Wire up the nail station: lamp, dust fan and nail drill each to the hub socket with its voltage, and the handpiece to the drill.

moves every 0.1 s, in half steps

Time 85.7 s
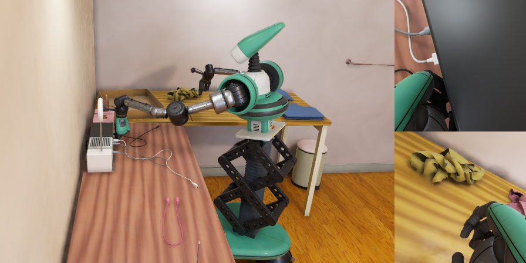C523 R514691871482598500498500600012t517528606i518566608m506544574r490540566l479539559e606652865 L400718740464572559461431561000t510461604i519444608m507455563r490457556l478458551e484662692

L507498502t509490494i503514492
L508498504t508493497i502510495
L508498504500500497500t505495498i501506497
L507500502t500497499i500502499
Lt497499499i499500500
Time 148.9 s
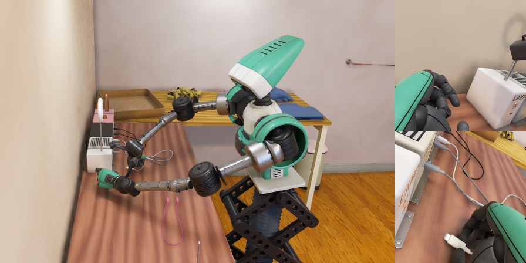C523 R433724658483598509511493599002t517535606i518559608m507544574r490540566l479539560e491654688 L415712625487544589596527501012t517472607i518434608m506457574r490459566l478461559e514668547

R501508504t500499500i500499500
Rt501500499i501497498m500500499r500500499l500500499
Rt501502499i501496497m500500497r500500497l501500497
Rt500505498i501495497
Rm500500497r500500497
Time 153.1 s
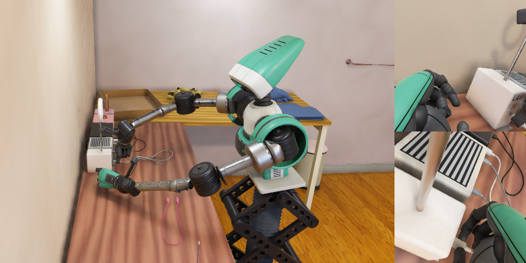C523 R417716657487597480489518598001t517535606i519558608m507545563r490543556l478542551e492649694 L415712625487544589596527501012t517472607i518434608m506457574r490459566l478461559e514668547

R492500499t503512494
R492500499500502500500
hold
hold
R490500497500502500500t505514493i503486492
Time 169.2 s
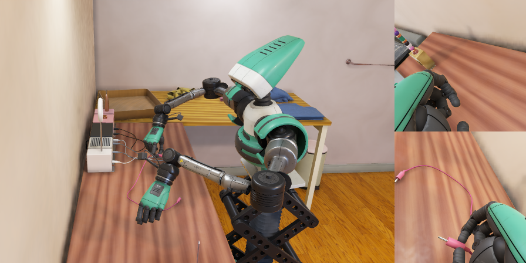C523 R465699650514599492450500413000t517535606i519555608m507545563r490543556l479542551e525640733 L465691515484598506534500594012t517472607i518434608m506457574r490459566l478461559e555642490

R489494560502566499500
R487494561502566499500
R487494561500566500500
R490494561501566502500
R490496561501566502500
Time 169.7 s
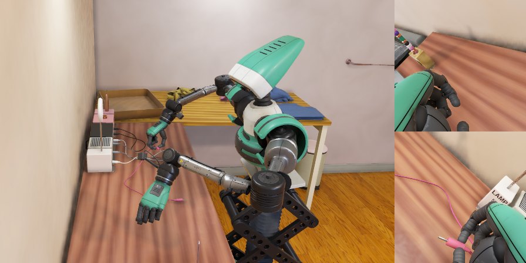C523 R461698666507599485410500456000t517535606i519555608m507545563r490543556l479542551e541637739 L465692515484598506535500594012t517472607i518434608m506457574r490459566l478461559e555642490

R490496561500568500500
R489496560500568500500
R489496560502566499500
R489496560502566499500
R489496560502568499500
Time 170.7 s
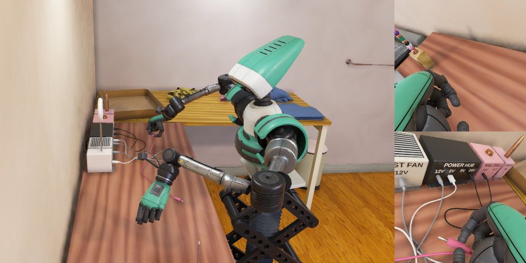C523 R455697698489599488428500569000t517535606i519555608m507545563r490543556l479542551e545635740 L465691515484598506534500594012t517472607i518434608m506457574r490459566l478461559e555642490

R489498557502566499500
R489498557502566499500
R489500557502566499500
R489500554500566500500
R490498549500566500500
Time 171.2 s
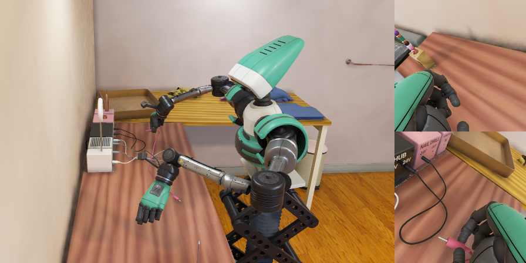C523 R452696713484599496480500598000t517535606i519555608m507545563r490543556l479542551e536638738 L465692515484598506534500594012t517472607i518434608m506457574r490459566l478461559e555642490

R490498539502562499500t502508497i501493497e455504485
R492498529502554499500t502508496i501492496
R495498519502538499500i501493496
R499500511502524499500t501507497i501494497
Rt501505497i501495497
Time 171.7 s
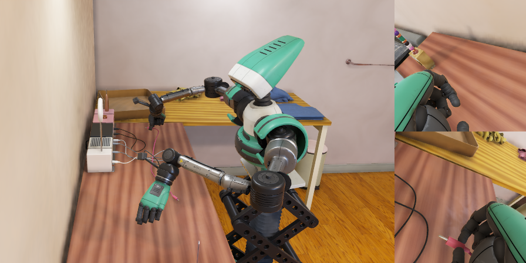C523 R450696719485599503516500599000t518535606i519555608m507545563r490543556l479542551e527639734 L465692515484598506534500594012t517472607i518434608m506457574r490459566l478461559e555642490

hold
R501500502500500500500
hold
hold
hold
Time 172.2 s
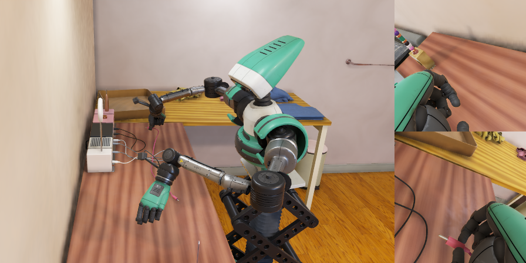C523 R450696719485599503517500599001t519534606i519556608m507545563r490543556l479542551e527639734 L465692515484598506534500594012t517472607i518434608m506457574r490459566l478461559e555642490

R500498500
hold
hold
B500498501
B499494502
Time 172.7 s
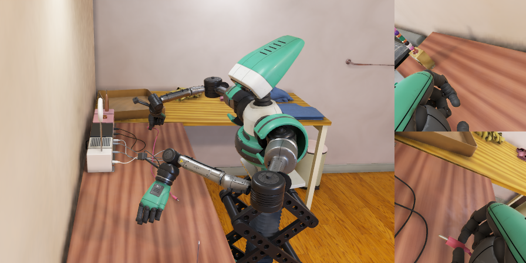C523 R450696719485599503517500599001t519534606i519556608m507545563r490543556l479542551e527639734 L465692515484598506534500594012t517472607i518434608m506457574r490459566l478461559e555642490

B497487503
B496480505
B495472508
B493466510
B492461511
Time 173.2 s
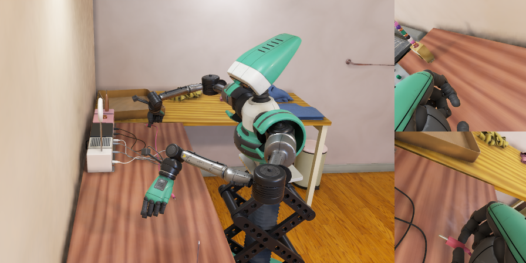C523 R447696729485599503514499599001t519534606i519556608m507545563r490543556l479542551e524639745 L468692526484598506532499595012t517472607i518434608m506457574r490459566l478461559e558642501

B491456512
B491452513
B490448514
B490446515
B490444516
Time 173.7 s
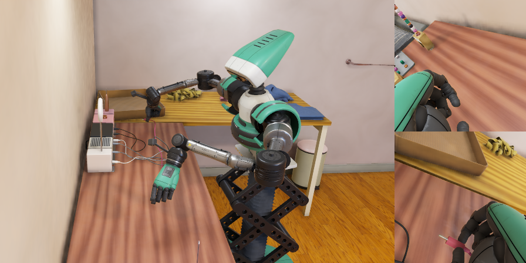C523 R442696750485599502509500600001t519534606i519556608m507545563r490543556l479542551e518639768 L473692547483598505527500596012t517472607i518434608m506457574r490459566l478461559e563642526

B490444516
Rt500505498 B489443516
B489445515
B490447515
B490450514
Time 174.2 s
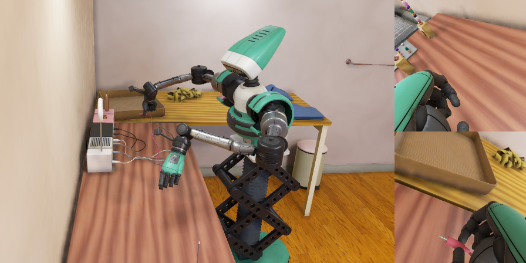C523 R435696771485599501503500600001t518534606i519555608m507545563r490543556l479542551e509639793 L477691571483598504522500598012t517472607i518434608m506457574r490459566l478461559e568642555

B491453513
B492458511
B493463510
B494469509
B495475507
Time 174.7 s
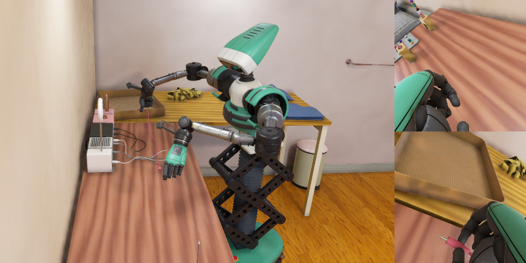C523 R429696785485599500500500600001t518534606i519555608m507545563r490543556l479542551e502639812 L478691586483598503518500598012t517472607i518434608m506457574r490459566l478461559e571642576

B497483505
B498490503
hold
hold
hold
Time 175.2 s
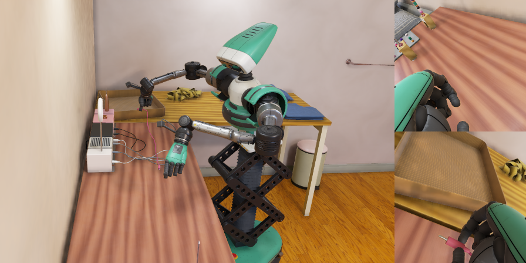C523 R427696788485599500499500600001t518534606i519555608m507545563r490543556l479542551e500639816 L479692590483598503517500599012t517472607i518434608m506457574r490459566l478461559e571642581

hold
hold
R496510495500498500500
R492520486500494500500
R486536473500490500500
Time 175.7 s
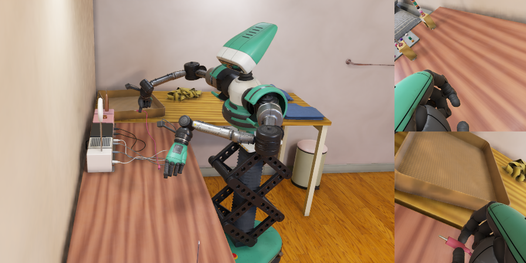C523 R426699786485599500496500600001t518534606i519555608m507545563r490543556l479542551e499639815 L479691590483598503517500599012t517472607i518434608m506457574r490459566l478461559e571642581

R480548465498488501500
R473560460498488501500
R469562458498488501500i501494497
R470554462498488501500t500506497i502493496
R472542474500490503500t500507497i502492495
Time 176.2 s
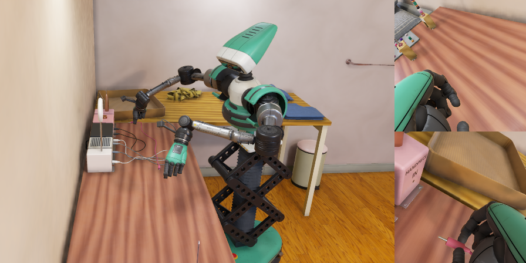C523 R419713776485599497485501599001t518534606i519555608m507545563r490543556l479542551e492644808 L479692590483598503517500599012t517472607i518434608m506457574r490459566l478461559e571642581

R478524485t500508497
R485512491500496500500t501509496i501491495
R492504496
hold
Rt502507497i500493496
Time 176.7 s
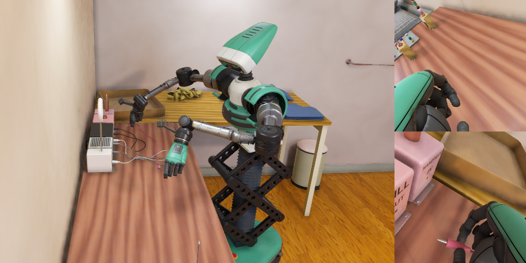C523 R416716774484599497483501599000t517535606i520555608m507545563r490543556l479542551e489646805 L479692590483598503517500599012t517472607i518434608m506457574r490459566l478461559e571642581

Rt501504498i499495497
R497498500t501504499i499496498
R485498497500506503500i501496498m500500501
R471498495500510503500l500500501
R455498492501514502500r500500501
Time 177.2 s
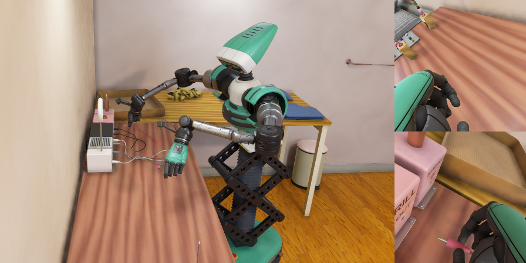C523 R413716774483599497486501599001t517534607i519555608m507545563r490543556l478542551e488647803 L479691590483598503517500599012t517472607i518434608m506457574r490459566l478461559e571642581

R450498491501516502500e464504452
R458498492500514503500
R476498496500510503500t501505497
R489498499r500500499
hold
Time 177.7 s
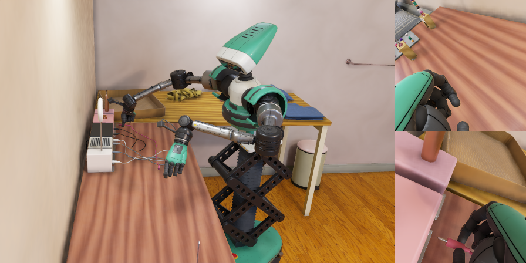C523 R404716772482598499497500600001t518534606i519555608m507545564r490543557l478542552e482648794 L479691590483598503517500599012t517472607i518434608m506457574r490459566l478461559e571642581

hold
hold
R493500498500494500500
R485500497500490503500
R485500497500492503500
R492500499498494501500
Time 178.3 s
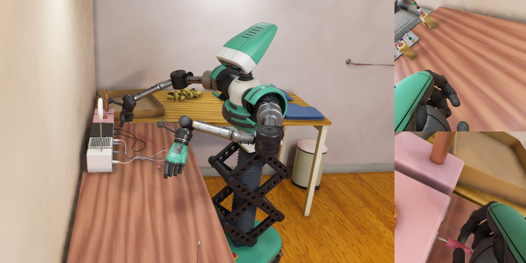C523 R402716772481598498492500600001t518534606i519555608m507545564r490542557l478542552e481648794 L479692590483598503517500599012t517472607i518434608m506457574r490459566l478461559e571642581

R492500499
R492500499
R490498497
R490498497
hold
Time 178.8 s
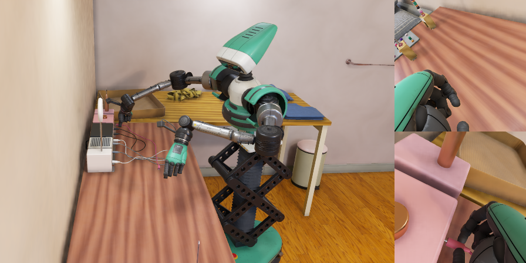C523 R399716771481598497490501600001t518534606i519555608m507545564r490542557l478542552e481648792 L479692590483598503517500599012t517472607i518434608m506457574r490459566l478461559e571642581

hold
hold
Rt502508497i501493496m500500501r500500501
R497500500501502502500t502513494i502488493
R496500498t503515492i503486491
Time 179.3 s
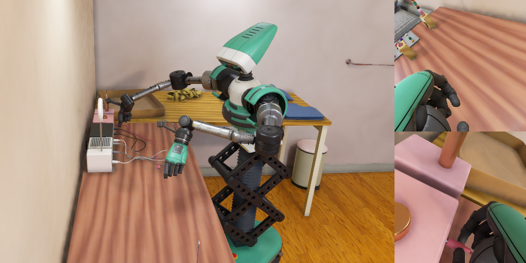C523 R399716771480598498491501600000t518535606i519555608m507545564r490542557l478542552e480648792 L479691590483598503517500599012t517472607i518434608m506457574r490459566l478461559e571642581

R493500498500502503500t503515492m500500499r499500499l500500499
R492500496500504503500t503518490i504483489
R490500497t504521487i505481486r500501499
R489500496498504501500t504523485i505479484r500501499
R488500497500504503500t505526482i506477481
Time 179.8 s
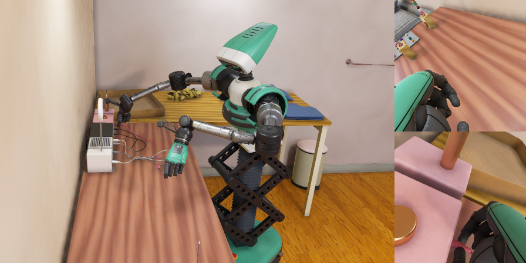C523 R398716771479598498494501600000t517536606i519555608m507545563r490543556l478542551e480649790 L479691590483598503517500599012t517472607i518434608m506457574r490459566l478461559e571642581

R488500497500504503500t506528480i507475478m500500499
R486500496500504503500t506528479i507474477
R483498495498504504500
R482498494498504504500
R483500495500504503500
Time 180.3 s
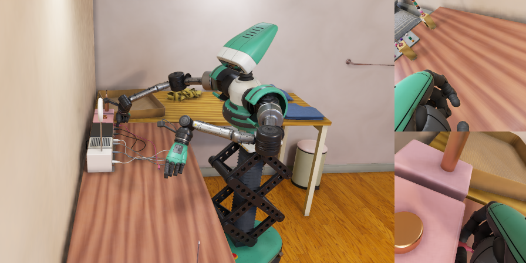C523 R396716770476597498498501600000t516537605i519556608m507545563r490543556l478542551e479649788 L479691590483598503517500599012t517472607i518434608m506457574r490459566l478461559e571642581

R485500494
R485500494
R485500494498500501500
hold
hold
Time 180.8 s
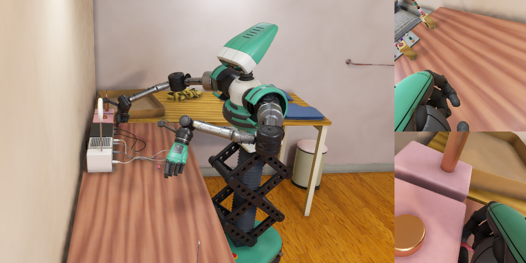C523 R395716770475597499499501600000t514538605i519556608m507545563r490543556l478542551e478650787 L479691590483598503517500599012t517472607i518434608m506457574r490459566l478461559e571642581

R496500498500500500500t508525481i507474478
R503500500t507522485i506477482m500501499r500500499l500500499
R506500501500500500500t506518488i505480486r500501499l500501499
R506500501t505514491i504484489m500501498r500501498
R508500501t504510494i503488493l500501499
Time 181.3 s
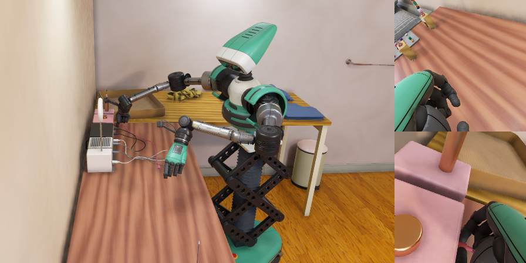C523 R396716770475597499499501600000t515536606i519555608m507546561r490544555l478543550e479649789 L479692590483598503517500599012t517472607i518434608m506457574r490459566l478461559e571642581

R508500501t502507497i501492496
Rt500503499i501497499m500500501r500500501
R507500499t499501500i500501500l500499501
Rt499500500i500501500
Rt499499499i500501499
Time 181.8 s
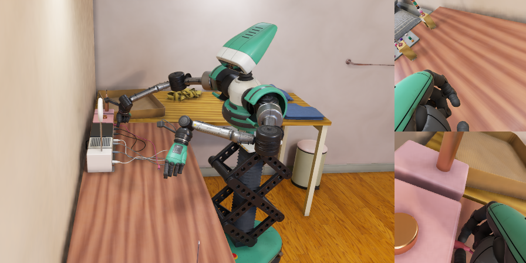C523 R397716770475597499499501600002t516535606i518557609m507546562r490544555l477542550e479649790 L479692590483598503517500599012t517472607i518434608m506457574r490459566l478461559e571642581

Rt499498499i500502499
Rt500495500i499506499m500499502r500499501l501500501
Rt501494501i499507499m500498507r500496504l501499503
Rt502497501i499505500m500498508r500498504l501498506
Rt502500500i500501500m500498508r500498506l501497505
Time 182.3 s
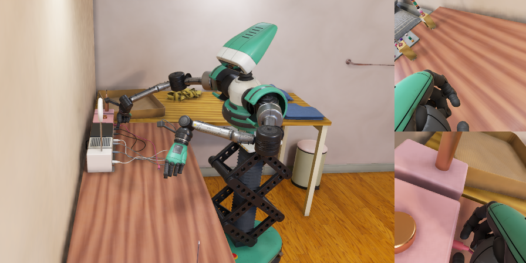C523 R397716770475597499499501600010t516529607i518564607m507543569r490541559l478540555e479649790 L479692590483598503517500599012t517472607i518434608m506457574r490459566l478461559e571642581

Rm499500506r500499505l501499504
R503500500r500500503l500500503
R507500502r500500502l500500502
R514498504m500500501r500500502l500500502
R519492505r500500502
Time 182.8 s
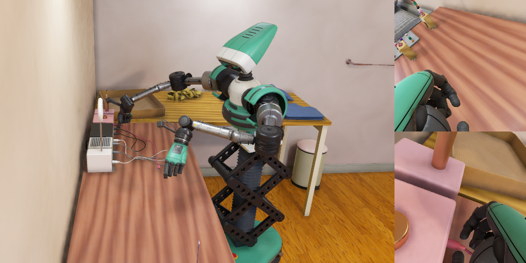C523 R399716771475597499499501600009t517530606i518564608m506543573r490540565l478539559e480649791 L479692590483598503517500599012t517472607i518434608m506457574r490459566l478461559e571642581

R525480503r500500502l501500501
R530470502500498500500t500498500i499502500e511480527
R531464491500492500500
R533466474502482499500
R543472448500472497500i500501500
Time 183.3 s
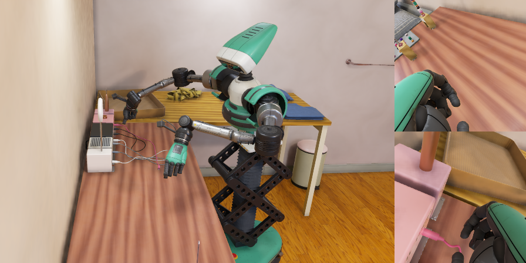C523 R407708768475597497490500600012t517528606i517566608m506543574r490540566l479539559e484645798 L479691590483598503517500599012t517472607i518434608m506457574r490459566l478461559e571642581

R551478426500466497500
R557486414500462497500
R557490411500460497500e500494500
R555494408500460497500
R553496409500460497500
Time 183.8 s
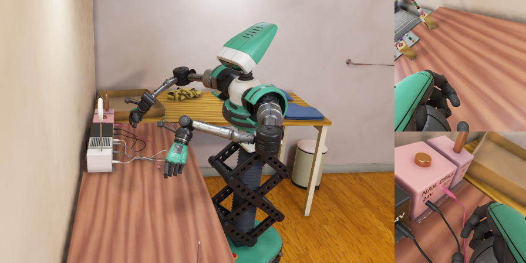C523 R422705744479597490457500590012t517528606i517566608m506543574r490540566l479539559e485644800 L479691590483598503517500599012t517472607i518434608m506457574r490459566l478461559e571642581

R553500409502460499500
R552500408500460500500
R552502408500462497500e481502469
R552502408500462497500e478500466
R552502408502460499500e479504463
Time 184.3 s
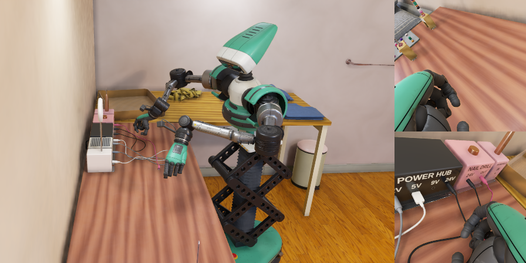C523 R435706723484598485431500572012t517528606i517566608m506543574r490540566l479539559e481645793 L479691590483598503517500599012t517472607i518434608m506457574r490459566l478461559e571642581

R552504408502460499500e479508458
R551506409502462499500e480508455
R552508411500462497500e480508452
R552510408500460500500e482508448
R551510406500460500500e482508445
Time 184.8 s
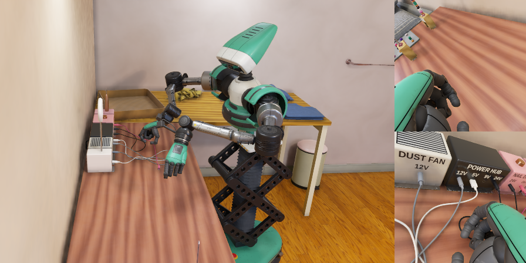C523 R450708696491598482408499540012t517528606i517566608m506543574r490540566l479539559e475648781 L479691590483598503517500599012t517472607i518434608m506457574r490459566l478461559e571642581

R551512409502460499500e485510443
R549514410502460499500e487512441
R547516417500462500500e492510445
R543520425500462500500e494510454
R533522441500464500500e497508467
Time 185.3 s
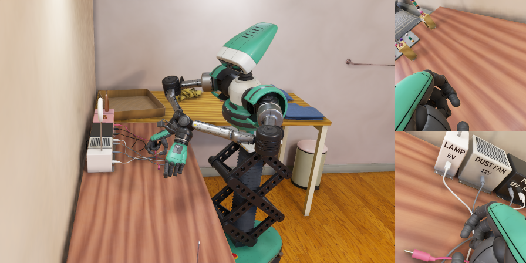C523 R462712674498598482400499505012t517528606i517566608m506543574r490540566l479539559e472650766 L479692590483598503517500599012t517472607i518434608m506457574r490459566l478461559e571642581

R523526459500468500500e500508480
R511520476500476500500
R507516489500486500500
R503510498500494500500
hold
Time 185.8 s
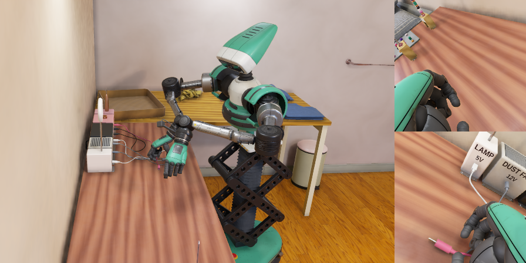C523 R465717669501598482400499490012t517528606i517566608m506543574r490540566l479539559e472652763 L479692590483598503517500599012t517472607i518434608m506457574r490459566l478461559e571642581

hold
hold
R500504497
R501510492
R502520486499502498500
R500528487
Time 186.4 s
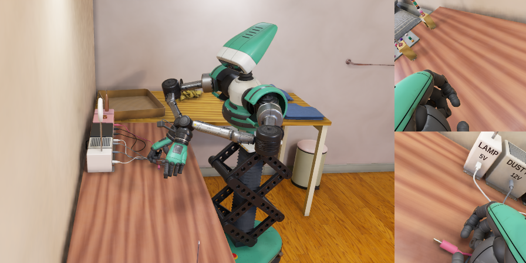C523 R465720667501598482400500491012t517528606i517566608m506543574r490540566l479539559e472653761 L479692590483598503517500599012t517472607i518434608m506457574r490459566l478461559e571642581

R501528492499502498500
R502524499500502500500
R500516500
R501510502500502500500
hold
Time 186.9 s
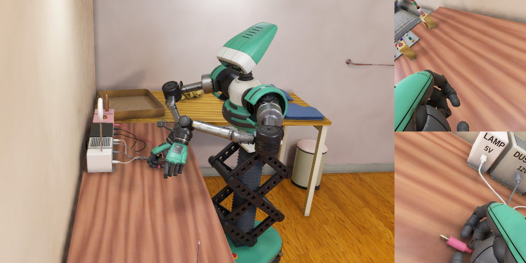C523 R465725667501598482400500493012t517528606i518566608m506543574r490540566l479539559e473656759 L479691590483598503517500599012t517472607i518434608m506457574r490459566l478461559e571642581

hold
R500502500t500502500i500497500
Rt500504500i500495500
hold
Rt500503500i500495500
Ri501495500
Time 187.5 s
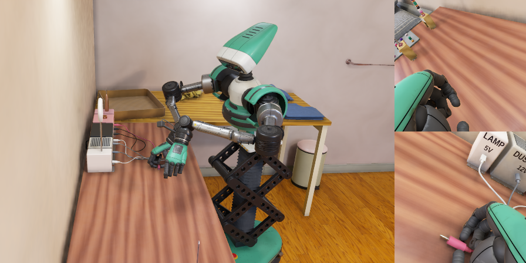C523 R465725667501598482400500493005t517532606i518561608m506543574r490540566l479539559e473656759 L479692590483598503517500599012t517472607i518434608m506457574r490459566l478461559e571642581

Rt500502500
Rt500502500i501495500
Rt500503501i500496501
Rt500499500i499500500
Rt500501499i500499499r500500499
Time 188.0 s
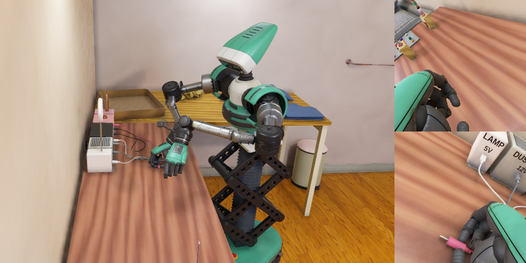C523 R465724667501598482400500493002t517534606i518557608m506543574r490540566l479539559e473656759 L479691590483598503517500599012t517472607i518434608m506457574r490459566l478461559e571642581

Rt501504498i501497497m500500497r500500497l500500497
Rt501505498i501495498
Rm500500497r500500497l501500497
Rt500505498i500495498m500500497r500500497l501501498
Rt500506498i501494498m500500497l501501498
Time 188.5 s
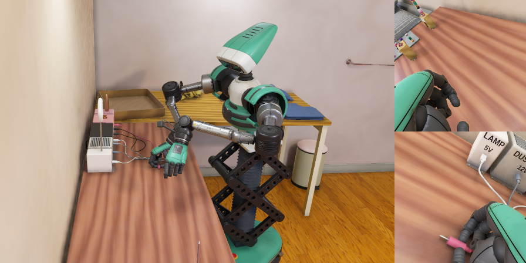C523 R465725667501598482400500493000t518535605i519556607m506543569r490540562l479540556e473656759 L479691590483598503517500599012t517472607i518434608m506457574r490459566l478461559e571642581

Rm500500497r500500497l500500498
Rm500500497r500500497l500500498
hold
Rm500500497r500501497l500501498
hold
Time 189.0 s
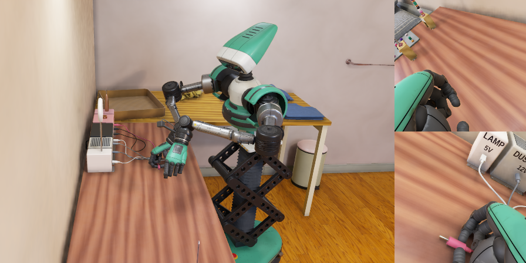C523 R465725667501598482400500493000t518535606i519556607m506543565r490541558l479541553e473656759 L479691590483598503517500599012t517472607i518434608m506457574r490459566l478461559e571642581

hold
R501488502t501507496i501493496m500501498r499501499l500501499
R499474506t501508496l500501499e496482508
R494456518t501509496i501492496m500501499r499501499e493470523
R487446536r500502499
